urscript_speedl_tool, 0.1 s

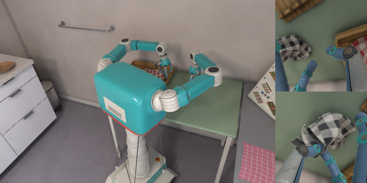R 347 954 1298, 4 100 9, -77 -3 63, 0, tips 0 -4 122, 76 0 122, 0 6 121, -75 0 122. L 147 930 1377, 16 98 -8, -98 17 7, 26, tips 0 20 123, 95 0 109, 0 -20 123, -90 0 114. Base. Camera 1095, -6 62 78, 100 9 0

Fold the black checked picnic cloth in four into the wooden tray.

speedl(in_tool([0.000, 0.000, 0.000, 0.00, 0.00, 0.00]), a=5) # right
rq_move(255) # right
set_thumb([0.000, 0.000, 0.000]) # right
set_index([0.000, 0.000, 0.000]) # right
set_middle([0.000, 0.000, 0.000]) # right
set_ring([0.000, 0.000, 0.000]) # right
speedl(in_tool([0.000, 0.000, 0.000, 0.00, 0.00, 0.00]), a=5) # left
rq_move(202) # left
set_thumb([0.000, 0.000, 0.000]) # left
set_index([0.000, 0.000, 0.000]) # left
set_middle([0.000, 0.000, 0.000]) # left
set_ring([0.000, 0.000, 0.000]) # left
set_base([0.000, 0.000, 0.00])
